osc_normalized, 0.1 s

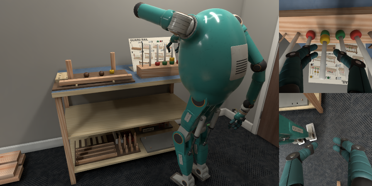R -99 -324 413, 30 13 -94, -24 -95 -21, 39, tips 0 -29 145, 12 28 147, -12 28 147. L 349 -79 992, 45 -24 -86, 44 90 -2, 41, tips 0 30 146, 12 -29 147, -12 -28 147. Base. Camera -697 1055 1237, 74 -56 -37, -61 -79 -1

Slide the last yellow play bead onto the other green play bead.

[0.000, 0.000, 0.000, 0.000, 0.000, 0.000, 0.37, 0.000, 0.000, 0.000, 0.000, 0.000, 0.000, 0.000, 0.000, 0.000, 0.000, 0.000, 0.000, 0.000, 0.000, 0.000, 0.36, 0.000, 0.000, 0.000, 0.000, 0.000, 0.000, 0.000, 0.000, 0.000, 0.000, 0.000, 0.000]
